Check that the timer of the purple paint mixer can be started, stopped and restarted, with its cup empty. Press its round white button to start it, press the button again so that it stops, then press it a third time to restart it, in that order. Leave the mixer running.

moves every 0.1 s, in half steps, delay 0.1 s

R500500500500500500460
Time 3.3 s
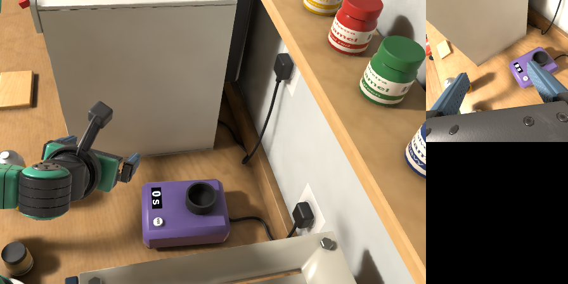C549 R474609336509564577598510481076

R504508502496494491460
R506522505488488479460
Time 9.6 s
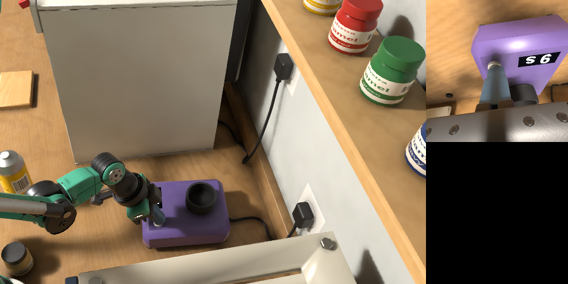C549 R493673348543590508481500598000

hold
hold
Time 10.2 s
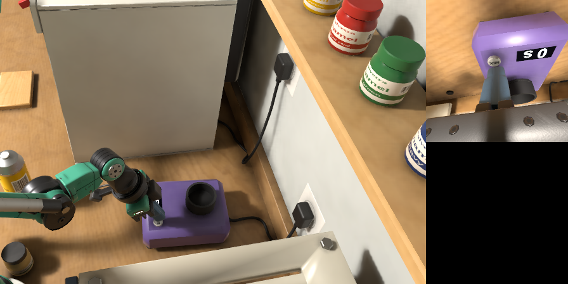C549 R493670348543590508481500598000

hold
hold
R500510500
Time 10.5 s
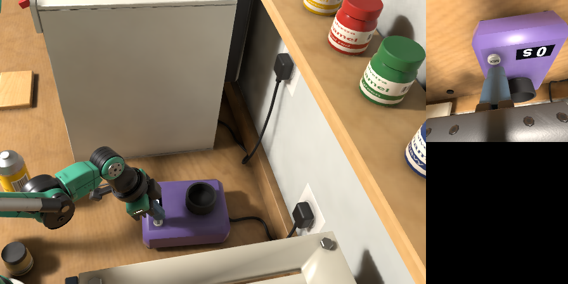C549 R493669348543590508481500598000

R501518498
R501514498
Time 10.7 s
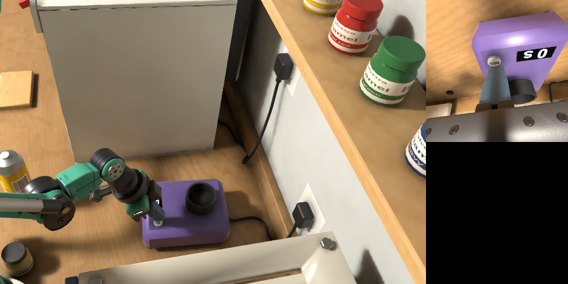C549 R493671348543590508481500598000

R500508500
hold
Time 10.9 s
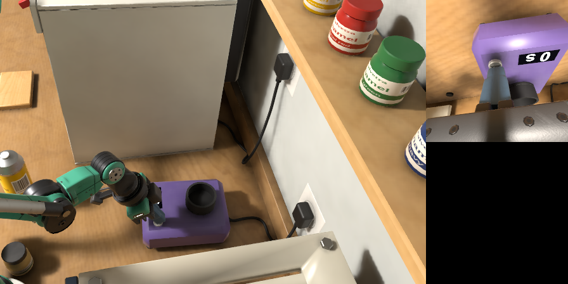C549 R493672348543590508481500598000

R500502500
R500502500
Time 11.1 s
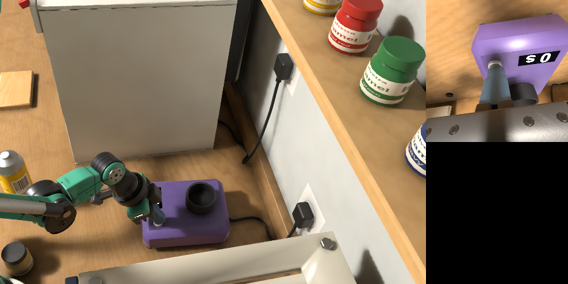C549 R493672348543590508481500598000

R500504500
hold
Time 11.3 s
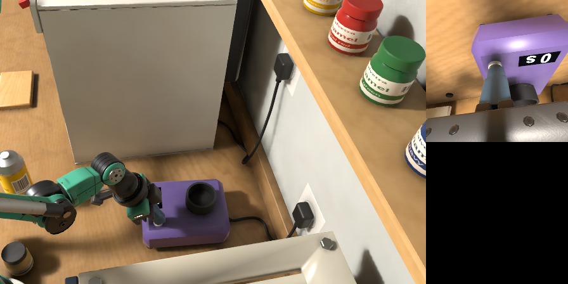C549 R493673348543590508481500598000

R500504500
hold
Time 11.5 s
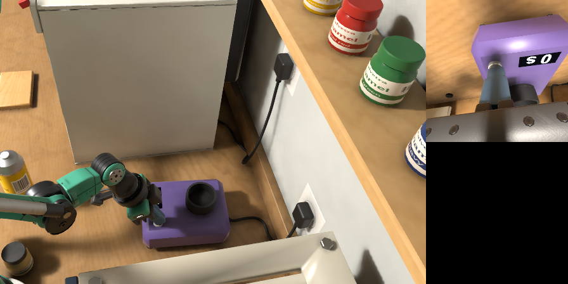C549 R493673348543590508481500598000

hold
R500486500
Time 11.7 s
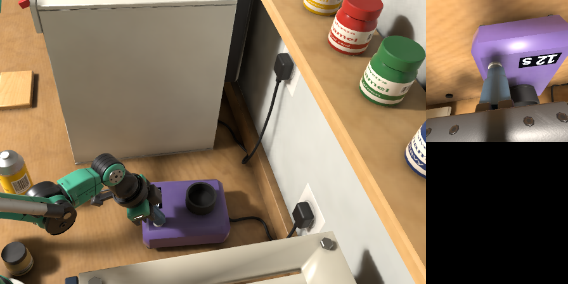C549 R493673348543590508481500598000

R500472500
R500480500
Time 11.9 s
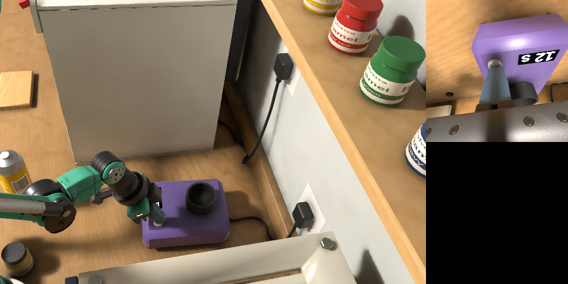C549 R493671348543590508481500598000

R500492500
hold
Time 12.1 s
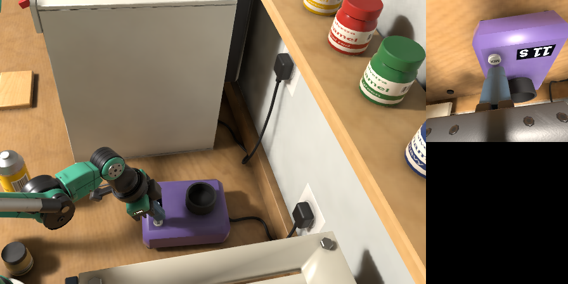C549 R493669348543590508481500598000

hold
hold
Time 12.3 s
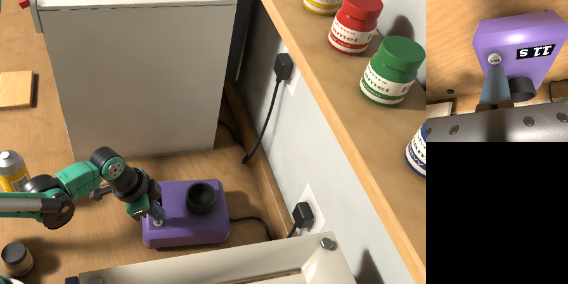C549 R493669348543590508481500598000

hold
hold
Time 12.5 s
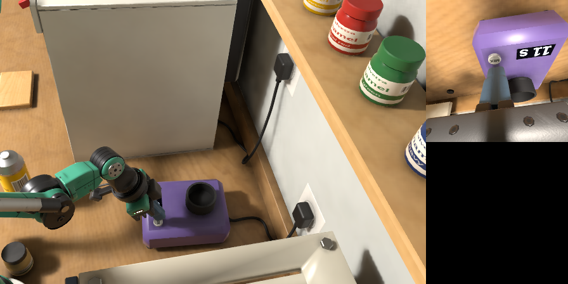C549 R493669348543590508481500598000

hold
hold
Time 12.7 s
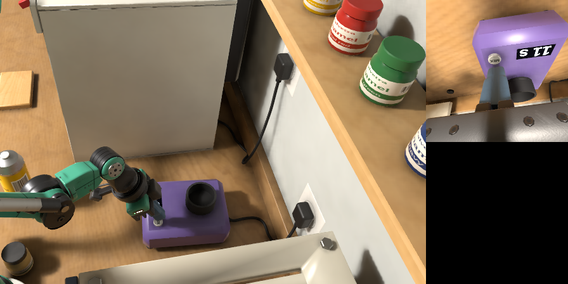C549 R493669348543590508481500598000

hold
hold
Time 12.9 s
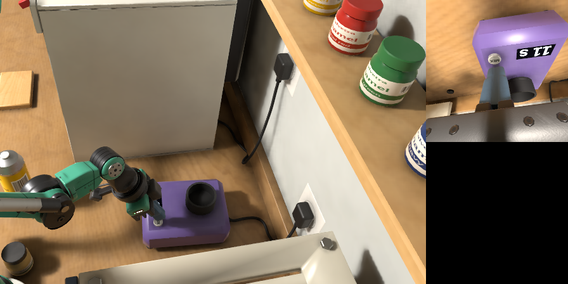C549 R493669348543590508481500598000

hold
R498496499500500500540
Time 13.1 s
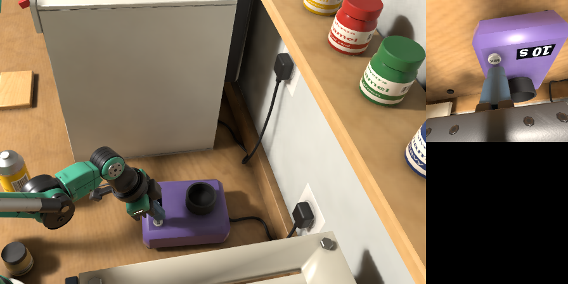C549 R493669348543590508481500598000

R489480499500500500540
R481460497500500500540
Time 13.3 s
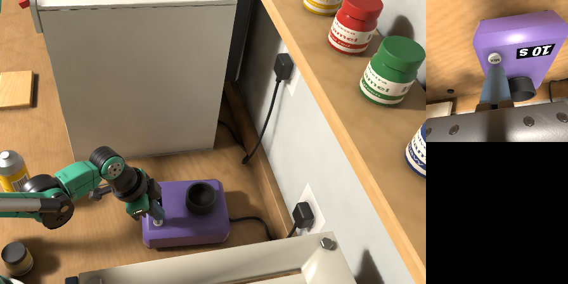C549 R492668348543590508481500598000

R471436495500500500540
R463424493500500500540
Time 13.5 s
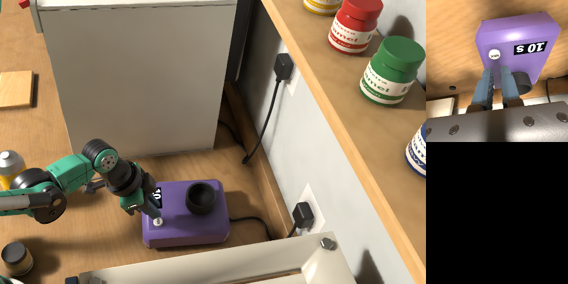C549 R490663348543590508481500598021

R468432493500500500540
R476448495500500500526
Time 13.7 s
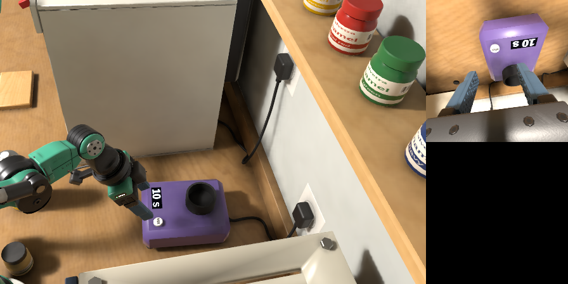C549 R486654347543590508481500598061

R486472497
hold
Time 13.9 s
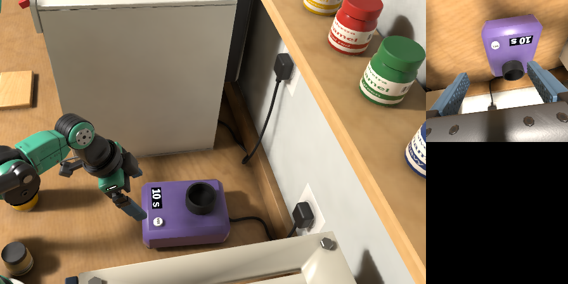C549 R483649346543590508481500598076

R500498500
hold
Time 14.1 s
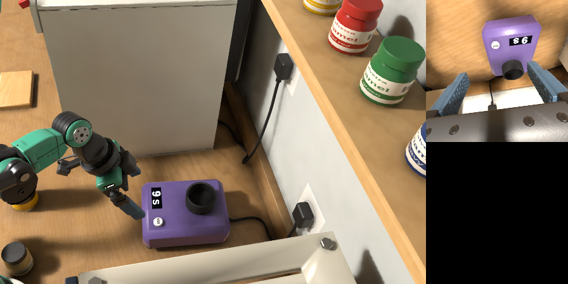C549 R483649346543590508481500598076

hold
hold
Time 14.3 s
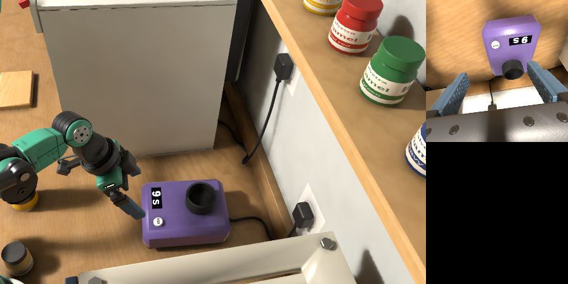C549 R483649346543590508481500598076

hold
hold
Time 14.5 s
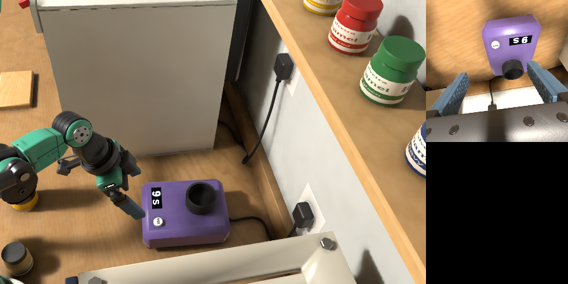C549 R483649346543590508481500598076

hold
hold
